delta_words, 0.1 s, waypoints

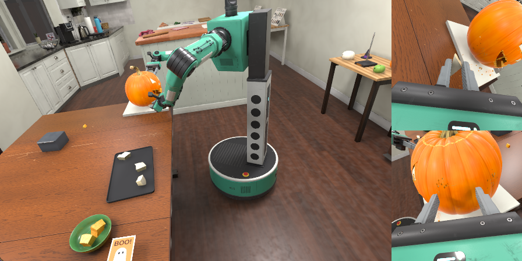R -425 514 1692, -24 42 -88, -96 1 27, 70. L -346 577 1254, -67 41 62, 42 -48 77, 20. Base. Camera 1489, -7 54 84, 99 12 0

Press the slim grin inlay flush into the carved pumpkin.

R right 0 L right 20 up 10 away 110 tipaway 10 ccw 3 tipleft 11 close 1 B500500500
